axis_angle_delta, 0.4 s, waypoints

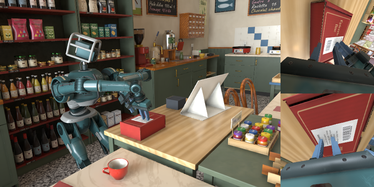R 605 -16 94, 2 31 -95, -100 0 -2, 23. L 496 4 120, 66 -1 -75, 75 -5 66, 36. Base. Camera 1383 -933 544, -64 73 -24, 75 65 -4

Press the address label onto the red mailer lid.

right position: -0.3 0.0 0.2; rotation: -0.34 0.91 0.25 0.5; gripper: 2.4
left position: -1.0 8.6 2.5; rotation: 0.21 0.91 -0.35 21.0; gripper: 6.5
